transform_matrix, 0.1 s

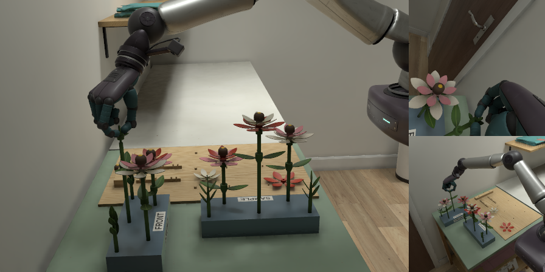R 742 221 236, 1 6 -100, 59 80 5, 2, tips 17 33 107, 19 57 108, 6 43 69, -10 41 62, -21 40 56. Base. Camera 572 1075 532, 0 -94 -33, -100 1 -4
matrix: -0.805 0.593 0.015 0.742 0.593 0.803 0.057 0.221 0.022 0.055 -0.998 0.236; gripper: 0.002; thumb: 0.017 0.033 0.107; index: 0.019 0.057 0.108; middle: 0.006 0.043 0.069; ring: -0.010 0.041 0.062; little: -0.021 0.040 0.056
base: 0.000 0.000 0.000

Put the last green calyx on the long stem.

matrix: -0.805 0.593 0.015 0.743 0.593 0.803 0.057 0.222 0.022 0.054 -0.998 0.229; gripper: 0.000; thumb: 0.018 0.035 0.106; index: 0.019 0.054 0.107; middle: 0.006 0.043 0.070
